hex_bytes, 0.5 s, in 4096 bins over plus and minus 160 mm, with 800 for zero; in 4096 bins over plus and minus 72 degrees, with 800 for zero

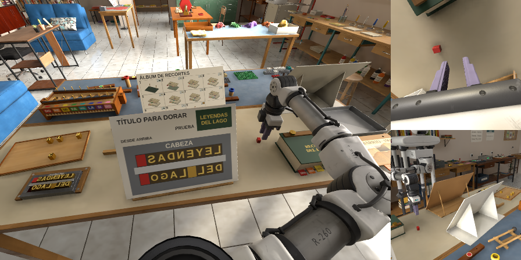R 291 493 499, 0 100 0, -6 0 -100, 28. Base. Head -8 43. Camera 596, 0 69 73, 100 0 0

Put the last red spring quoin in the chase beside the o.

87259E96D7F8806826BDC800800800800800
